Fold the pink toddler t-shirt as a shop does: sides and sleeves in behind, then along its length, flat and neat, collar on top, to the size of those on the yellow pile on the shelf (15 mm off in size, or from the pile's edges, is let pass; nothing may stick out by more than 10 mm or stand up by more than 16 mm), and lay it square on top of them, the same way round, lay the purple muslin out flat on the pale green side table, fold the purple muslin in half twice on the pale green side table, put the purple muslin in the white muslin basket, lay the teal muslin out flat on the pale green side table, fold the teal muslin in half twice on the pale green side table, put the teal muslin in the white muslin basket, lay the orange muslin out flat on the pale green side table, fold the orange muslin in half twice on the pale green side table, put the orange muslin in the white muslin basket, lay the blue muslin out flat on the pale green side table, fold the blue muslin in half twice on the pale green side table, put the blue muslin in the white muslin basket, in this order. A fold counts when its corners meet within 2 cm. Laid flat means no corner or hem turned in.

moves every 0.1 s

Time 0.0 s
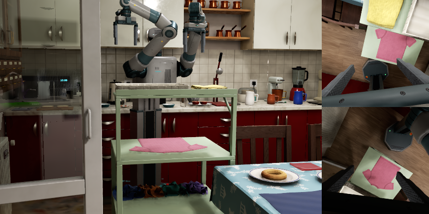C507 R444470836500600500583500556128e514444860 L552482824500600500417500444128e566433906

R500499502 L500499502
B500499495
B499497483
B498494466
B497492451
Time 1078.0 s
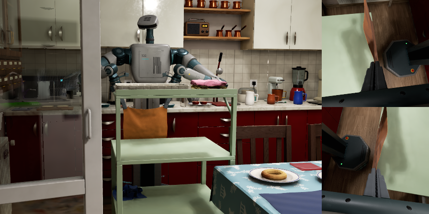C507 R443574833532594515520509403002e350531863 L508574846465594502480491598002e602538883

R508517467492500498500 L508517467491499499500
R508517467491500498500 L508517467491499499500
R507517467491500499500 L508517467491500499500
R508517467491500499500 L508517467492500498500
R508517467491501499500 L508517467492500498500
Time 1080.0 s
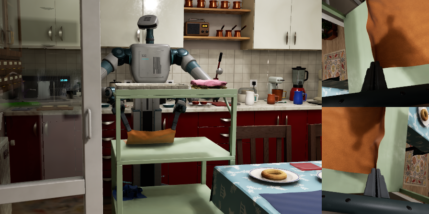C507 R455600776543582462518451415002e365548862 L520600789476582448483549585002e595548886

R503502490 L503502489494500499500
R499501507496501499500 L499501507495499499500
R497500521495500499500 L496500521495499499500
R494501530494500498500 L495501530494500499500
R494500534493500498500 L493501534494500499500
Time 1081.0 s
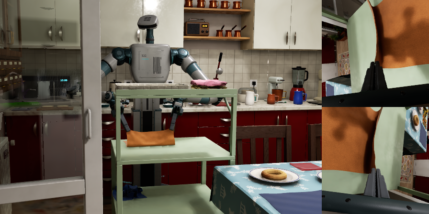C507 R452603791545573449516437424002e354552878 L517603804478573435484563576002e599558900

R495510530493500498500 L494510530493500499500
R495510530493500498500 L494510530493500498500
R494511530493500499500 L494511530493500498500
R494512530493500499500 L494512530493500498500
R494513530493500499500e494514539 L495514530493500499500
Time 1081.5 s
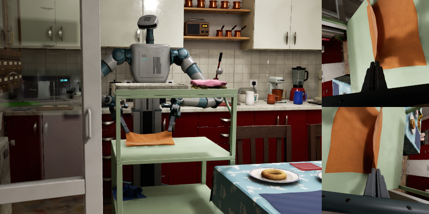C507 R449608803547567442514430430002e349556891 L514608816480567428486570570002e598565911

R495514530493500498500e497517542 L495514530493500499500
R495514529494500499500e503522547 L495514528494500499500
R496510521e505518537 L496510521
Re505512522 L497505512497500500500
hold
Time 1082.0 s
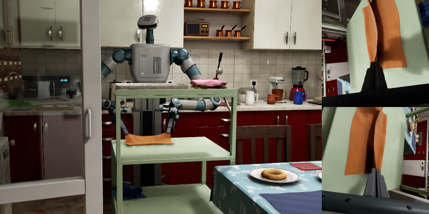C507 R448612812548562438514425436002e349563907 L512612825481562424487575564002e597571921

R500500501499500500500
L501500500500500500500
L501499501
hold
R501499501
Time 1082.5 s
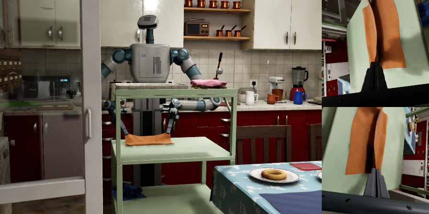C507 R447613812548561437514424436002e349563908 L512613825481561423487576564002e597571922

R501501503 L500500504
R500503507499500499500e506510515 L499503508499500499500
R499505511498500499500e510515527 L498506513498500499500
R498506514497500499500e513519535 L498507516497500499500
R497507515496501500500e513517535 L498507517497500499500
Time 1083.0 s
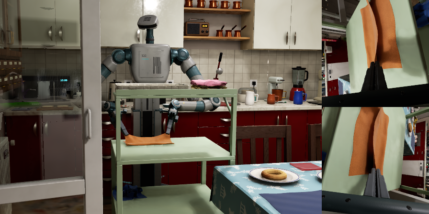C507 R447614815549560437513423437002e351567914 L512614828481560423487577563002e597572925

R497508515496501500500e513516534 L498508516497500499500
R498508515496501499500e515515536 L498509516496499499500
R497509515495500499500e516515539 L497510516495499499500
R497511516495500499500e518515541 L497510517494500499500
R497511517494501499500e518513541 L497511518494500499500
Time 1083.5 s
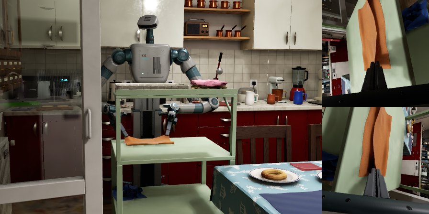C507 R446618821549556433512420441002e357572929 L511618835482556419488580559002e595576933

R497509514495501499500e515510533 L498509516495500499500
R498506510
R499503505498500500500
hold
hold
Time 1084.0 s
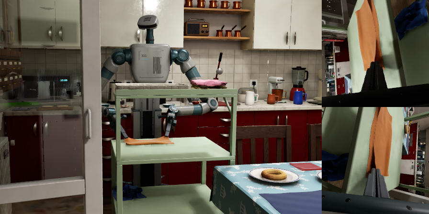C507 R445621824549552430511417445002e361575938 L510621838483553417489583555002e594577938

L500500501
hold
hold
R500497500500500500512 L500498500499500500512
R501496499e504502500 L500497499
Re505503501
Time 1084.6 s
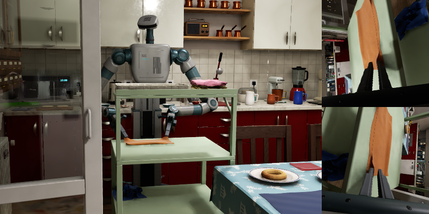C507 R445620824549552431511417445014e361575938 L510621838483553417489583555014e594577938

L501497499500500500500
L501498500
hold
R500499500
hold
hold
R500499501
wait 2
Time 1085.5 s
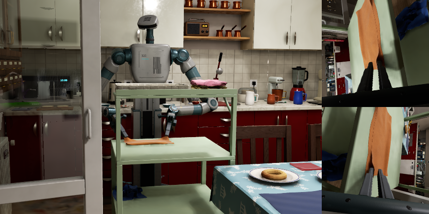C507 R446620824549552431511417445014e362576938 L510620838483553417489583555014e594577937

R498499505 L501499506
R495498509e500498512 L501498510
R493498513499500500500e500498517 L501498515499500500500
R492497514e501498520 L501498516
R492497514e500498519 L502498516
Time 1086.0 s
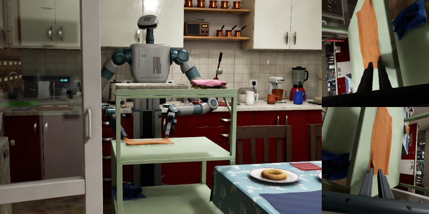C507 R443620827549552430511417446014e361575942 L510620842483552416489583554014e595577940

R492497513499500500500e500497518 L502498515499500500500
R493495513500500500500e499496517 L502495515500500501500
R494492514501499500500e497495515 L501491515501501501500
R494488515502499500500e496495513 L500488515502501501500
R495487515503499500500e496495512 L500488515503500500500
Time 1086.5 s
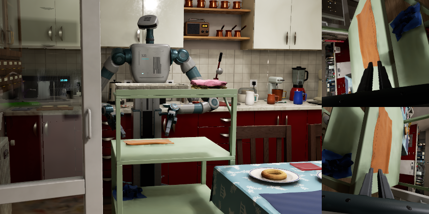C507 R441617833550553431512417445014e361573949 L511617848482553417489583555014e597576944

R495487514503499500500e497495512 L500488515503500500500
R495487513503499500500e497495511 L500488514503500501500
R497490510e498496508 L500491510
Re499498504
hold
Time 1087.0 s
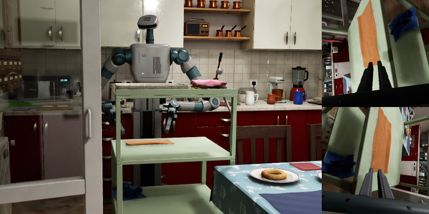C507 R439613837550555434512419442014e359571953 L511614852481555419488581558014e599575945

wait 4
R499499500
hold
L500499501
hold
hold
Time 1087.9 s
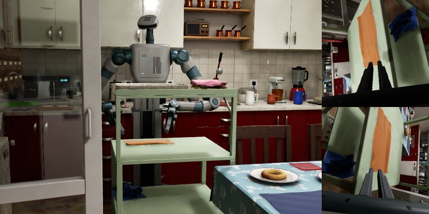C507 R439613836550555433512419442014e359571953 L511614852481555419488581558014e599575945

R502499500502495504494 L500499496502494503494
R504499498504489507500 L499498490504489507500
R505498496505484510500 L499498485505484510500
R505499496506482511497 L499498483506483511497
R505499497507482511500 L499498483506482511500
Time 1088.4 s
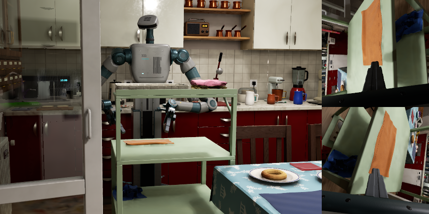C507 R440613835554562443527424441000e351567940 L511613848488558420473576559000e592579944

R506498498507482512500 L499497483506482512500
R506497498507482512500 L499497484506482512500
R506497497507482512500 L500497484506482512500e470513489
R505498497507482511500 L499497484506482511500e470512488
R505498497507482511500 L500497484506482511500e469511487
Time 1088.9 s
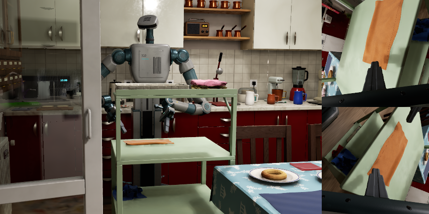C507 R443613833554576463553436445000e345561916 L510613841497564423447564555000e580585940

R505498497507481511500 L499497484506482511500e468510487
R506497497507481512500 L499498484506482511500
R506497496507481512500 L499497483506482512500
R507497496506482512500 L500498483506482512500
R507499496506482511500 L500500484506482512500
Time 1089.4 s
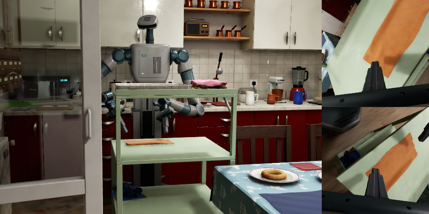C507 R445612831547587484575451456000e347557896 L509612833505570429425549544000e567589935

R506501497507482511500 L500501484506482511500
R506503497507482512500 L499503484506482511500
R506504497507482512500 L499503484505482511500
R507504496506482512500 L499504484505482512500
R506504496506482512500 L500504484506482512500
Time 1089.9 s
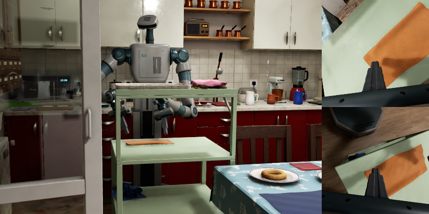C507 R447614830535594503591467473000e357557880 L509613826510577437409533526000e554590930

R506504496506482512500 L499504484506483512500
R506504497507482512500 L499504484506483511500
R506504496507482511500 L500504484506483511500
R507504496506482512500 L500504483506482511500
R507504496506482512500 L500504484506482512500
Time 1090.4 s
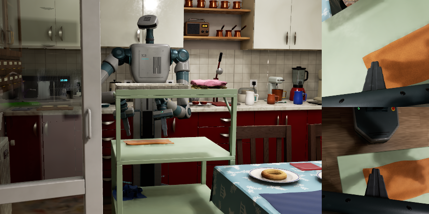C507 R449616828517597518599484495000e370556866 L509615819511584447401516505000e542590923

R507504497506482512500 L499504484506482512500
R506504497506482512500e536492469 L499503484506482512500
R506504497506483511500e533487469 L499504485505483511500
R504506498504488508500e523486475 L500506489504488508500
R502508499e513489484 L500509495
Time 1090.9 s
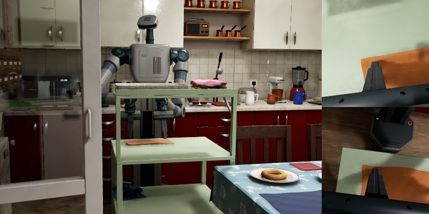C507 R452618826496596528598498518000e383552854 L508618813509589456402501482000e532587916

R500511500e504493492 L500511498
R500511501e502496495 L501511501
R501508501e501497497 L501508501
hold
R501501501
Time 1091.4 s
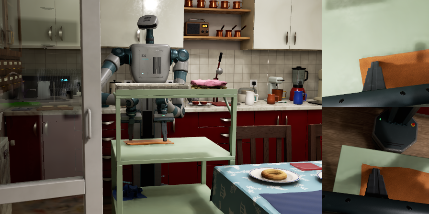C507 R452622826494596529598500520000e384550852 L508622812509590457402500480000e531587917

hold
hold
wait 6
R501500501 L501501501
R501501501 L501502501
R501502501 L501503502
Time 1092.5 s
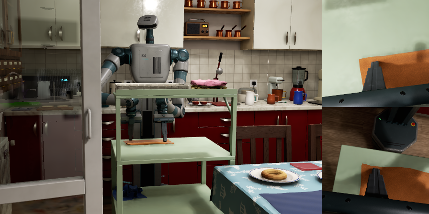C507 R452623826495596529598500520000e384550852 L508622812509590457402500480000e531587917

R501502501500499500500 L500503502
R501503501 L500503502
L500503501
R501501501
R501500501
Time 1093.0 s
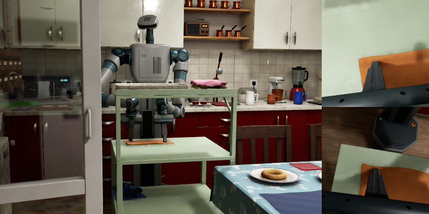C507 R452624826494596529598500521000e384551852 L508624812509590457402500480000e531588917

hold
L501500501
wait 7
R502500503500504501500 L499500496500503500500
R502500504500508501500 L498501490500507500500
R503501506500511501500 L496501485500510500500
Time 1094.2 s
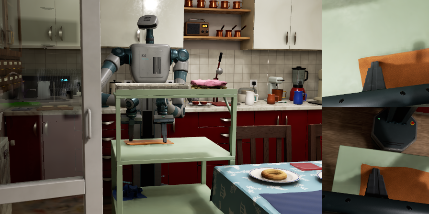C507 R452624826495596529599500516000e384551852 L508624811507590457401500484000e532587916

R502501507500512500500 L496501484500511500500
R502501507500512500500 L495501484500511500500
R502501507500512500500 L495501484500512500500
R503501507500512500500 L494501484499512500500
R503501507500512500500 L494501484499512500500e512493483
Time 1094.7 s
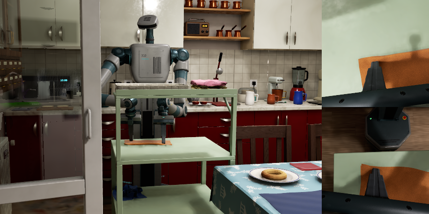C507 R453624828500596529600501499000e382552854 L505624804501590456400501500000e535585911

R504501508501511500500 L493501485500512500500
R504501507501511500500 L493501485500512500500
R504501507501512500500 L492501486500512501500
R504501507500512500500 L492501486500512501500
R504501508500512500500 L491501486500512501500
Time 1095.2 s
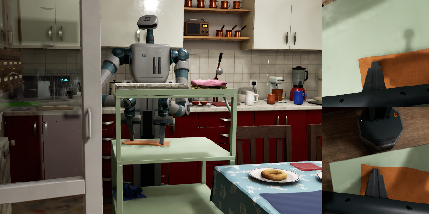C507 R454624831504596529599501483000e380554857 L502624798493590457401500516000e539582904

R505501507500512500500 L491501487500512500500
R505501507500512500500 L490501487500512500500
R505501507500512500500 L490501488500512500500
R505501507500512500500 L489501488500512500500
R505501507500512500500 L489501489500512500500
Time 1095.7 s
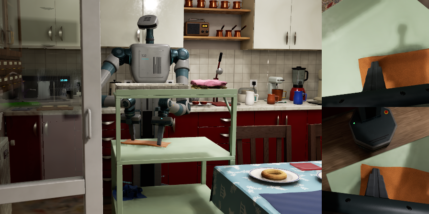C507 R456624833509596528595500467000e378556859 L498624793487590458405500532000e540579898

R505501507500512500500 L489501489499512500500
R506501507500512500500 L489501490500512500500
R506501507500512500500e500508509 L488501490500512501500
R506501507500511500500 L487501491500512501500
R506501506500511500500 L487501492500512500500
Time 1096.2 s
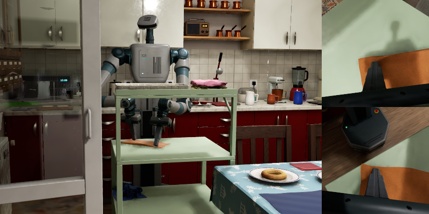C507 R458624835513596525588500453000e377558863 L493624788480590461412500547000e540575892

R507501507500512500500 L486501492499512500500
R507501507500512500500 L486501493500512500500
R507501507500512500500 L486501494500512500500
R507501506500512500500 L486501494500512500500
R507501506501512500500 L485500494500512500500
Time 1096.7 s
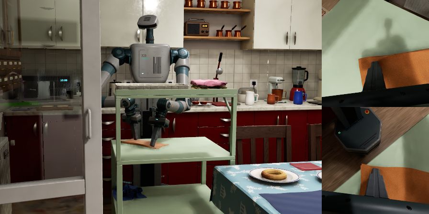C507 R460624837517596523579500439000e376560866 L487624785474590465420501561000e540571887

R507501506501512500500 L485501495500512501500
R508501506500512500500 L485501496500512500500
R508501506500512500500 L485500497500512500500
R508501506500512500500 L484500498500512500500
R508501505500512499500 L484500498500512500500
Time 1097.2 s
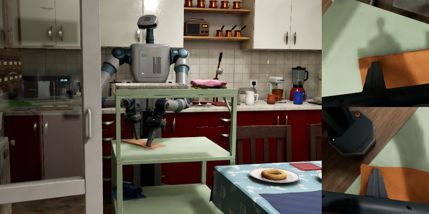C507 R463624839521596520568501426000e376562868 L481624783469590470431500573000e538567882

R508501505500512499500 L484500498500512501500
R508501506500511500500 L485500499500512500500
R508501506500511500500 L485500500500512500500
R508501506500512500500 L484500501500512500500
R508501505500512500500 L484500501500512500500
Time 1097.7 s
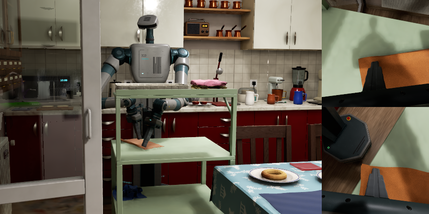C507 R466624840524596516555500417000e376564871 L475624783464590476444500583000e535562877

R508501505500512500500 L483500502500512501500
R508501504500512500500 L484500502499511500500
R508501504500512500500 L484500503499511500500
R509501504500512500500 L484500504500512500500
R509501505500512500500e506510510 L484501504500512500500
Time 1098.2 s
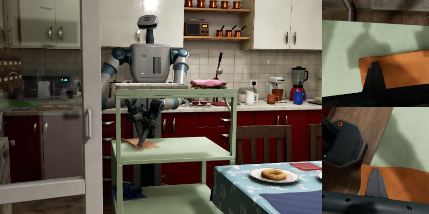C507 R469624841526596512541500409000e377567874 L468624783461590481458501591000e531558874

R509501504500512500500 L484501505500512500500
R508502504500512500500 L484500506500512500500
R508502503500512500500 L484500506500512500500
R508501503500511500500 L484500507500512500500
R508501503500511500500 L485500507500511500500
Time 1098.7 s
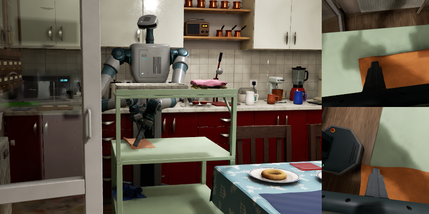C507 R472624842528596508525500403000e379570877 L461624785458590488474501597000e526553870

R507501503500508500500 L489500506500508500500
hold
hold
hold
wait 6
R500496501 L501495502
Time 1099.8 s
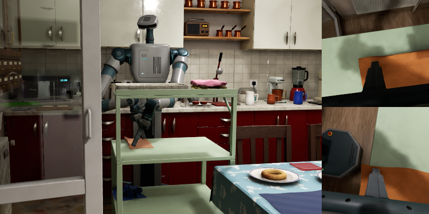C507 R473624843528596506520500402000e380571879 L459624786458590490479501598000e523551869

R499491502 L502490502
R499486502 L502485501
R499483502 L502483501
R499487502 L502487502
hold
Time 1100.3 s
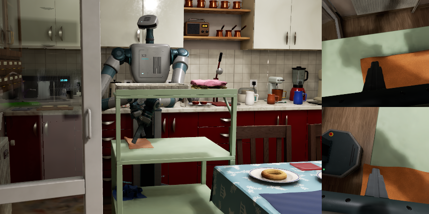C507 R472619843528596506520500402000e379570877 L460619786458590490479501598000e525552869

hold
L501498501
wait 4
R502499501
hold
hold
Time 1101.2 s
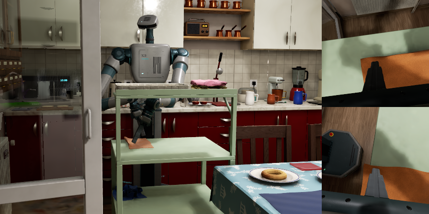C507 R472619843528596506520500402000e379570877 L460619786458590490479501598000e525552869

hold
hold
R494497503496500498540 L505496510496500499540
R487493504491500496540 L509492520492500498540
R481491505488500495540 L513490529488500497540
R477487507485499494536 L514487536485500497533
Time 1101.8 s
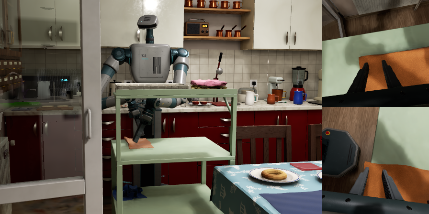C507 R469618843531595499520493402040e373569881 L462617790460590484479508597040e531560875

R473486507482499493500 L516486541482501496500
R469485507480499492500 L518485546480501496500
R467484507479499492500 L519484549479501496500
R470487508479499492500 L518486549479500495500
R474491509479499493500 L514491548480500495500
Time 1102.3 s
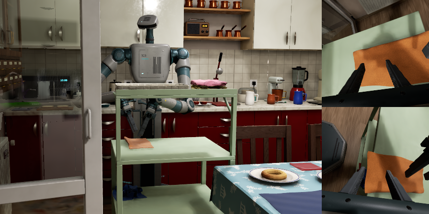C507 R457612846541588475519465408064e353562897 L469611807465585460481535592064e547576895

R478496510480499494500 L510495546481500495500
R480498510480499494500e470485552 L508497545481499495500
R485498509482498494500e484498563 L507497541482499495500
R486499508484499495500e500512577 L506498536484499496500
R487499507486499496500e511518582 L506498531486500497500
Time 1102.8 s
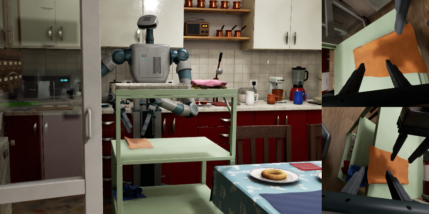C507 R449611849549575455517442421064e342558920 L472610824471574439483558579064e555586915

R485501507486500497500e516516584 L506498531487500497500
R482501507484500497500e517509584 L507498535485499496500
R483503508482501496500e521506584 L505500540483498495500
R486505509480501496500e528506580 L501505543481498494500
R491508509479502496500e532506572 L497508544480498494500
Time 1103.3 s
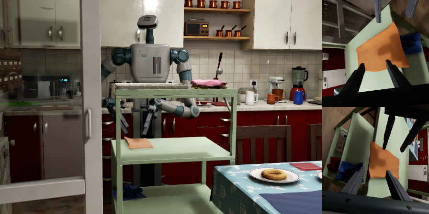C507 R443612852553561441513425435064e349562953 L474610838476561425486575565064e559591935

R494510508479502497500e533505560 L494511543479497494500
R496511507479502497500e530504548 L492512543479497495500
R497511507479502497500e525502537 L492513543480497495500
R497511506480502497500e521503526 L493513538480498494500
R499511504481501497500 L495514527481498495500
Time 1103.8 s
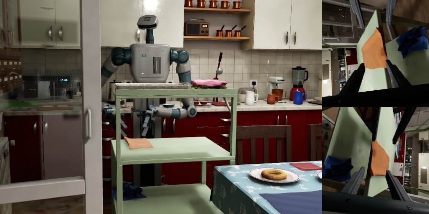C507 R441617855554538425508409460064e360564972 L472616855483540410491591541064e555593959

R501512502483501497500 L496515515482499495500
R502512500484501497500e510510497 L497515507483499496500e494501506
R502513499484501497500e507511490 L498515504484499496500
R501513498484502497500e504512484 L498515503484499497500
R501511499486501497500e503511483 L498513503486500497500
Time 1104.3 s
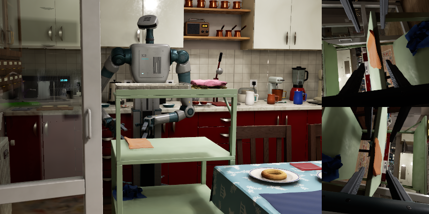C507 R441622855554517418504402482064e364567971 L470622859487518402496598518064e552593963

R501507500491501498500e502507488
L500503502
hold
hold
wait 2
R500499500 L501500500
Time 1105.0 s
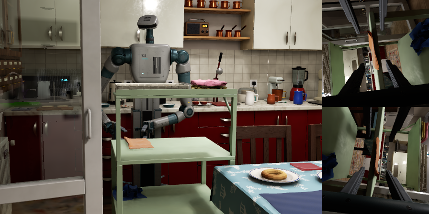C507 R441624855554510416502401490064e364569968 L470624860487510401498599511064e552593962

R500499499
L501500499
hold
hold
hold
hold
